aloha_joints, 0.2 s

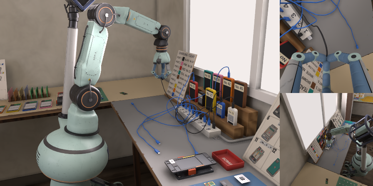R joints -11 1 101 0 67 -103, 403 82 184, 1 4 -100, -40 92 4, 1, tips 0 -9 132, 8 6 132, -6 4 129. Torso joints 177. Base. Camera -208 -1157 515, 34 89 -29, 93 -37 -4
[-0.186, 0.011, 1.763, 0.005, 1.167, -1.804, 0.01, 0.000, -0.009, 0.132, 0.008, 0.006, 0.132, -0.006, 0.004, 0.129, 0.177, 0.000, 0.000, 0.000]

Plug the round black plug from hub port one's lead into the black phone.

[-0.138, 0.008, 1.738, -0.017, 1.224, -1.693, 0.00, 0.000, -0.005, 0.130, 0.002, 0.001, 0.128, -0.005, 0.003, 0.129, 0.177, 0.000, 0.000, 0.000]
